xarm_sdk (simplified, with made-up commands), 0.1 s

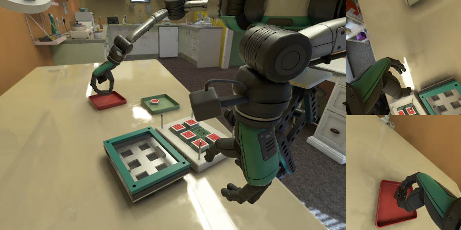R 562 -471 64, 0 0 -100, 91 -41 0, 32, tips 15 24 124, 24 71 125, 6 71 125, -11 43 56, -22 42 51. L 562 214 123, -4 -62 -78, 7 -78 62, 48, tips 15 -15 124, 23 -78 125, 7 -79 125, -10 -40 66, -21 -39 59. Base. Camera 780 372 380, -51 -72 -47, -82 58 1
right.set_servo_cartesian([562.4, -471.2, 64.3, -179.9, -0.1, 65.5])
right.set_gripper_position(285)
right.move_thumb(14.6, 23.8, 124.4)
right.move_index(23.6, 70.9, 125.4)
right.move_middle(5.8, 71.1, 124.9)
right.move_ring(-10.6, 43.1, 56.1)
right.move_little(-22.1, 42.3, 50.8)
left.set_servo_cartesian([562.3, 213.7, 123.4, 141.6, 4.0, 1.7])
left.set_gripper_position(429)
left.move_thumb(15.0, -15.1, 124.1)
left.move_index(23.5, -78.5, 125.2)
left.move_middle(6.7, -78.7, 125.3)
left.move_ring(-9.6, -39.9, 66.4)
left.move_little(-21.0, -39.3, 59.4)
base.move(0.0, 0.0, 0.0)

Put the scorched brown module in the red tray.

right.set_servo_cartesian([565.7, -480.3, 49.9, -180.2, -0.1, 65.5])
right.set_gripper_position(152)
right.move_thumb(16.6, 46.0, 118.3)
right.move_index(22.7, 57.2, 121.6)
right.move_middle(5.3, 61.9, 121.9)
right.move_ring(-10.8, 43.4, 56.1)
right.move_little(-21.5, 41.5, 51.5)
left.set_servo_cartesian([574.7, 222.4, 123.1, 140.6, 1.0, -1.4])
left.set_gripper_position(431)
left.move_thumb(14.3, -14.3, 124.1)
left.move_index(23.5, -78.6, 125.2)
left.move_middle(6.6, -79.2, 125.3)
left.move_ring(-9.9, -39.7, 65.8)
left.move_little(-20.8, -39.3, 59.5)
base.move(0.0, 0.1, 0.0)
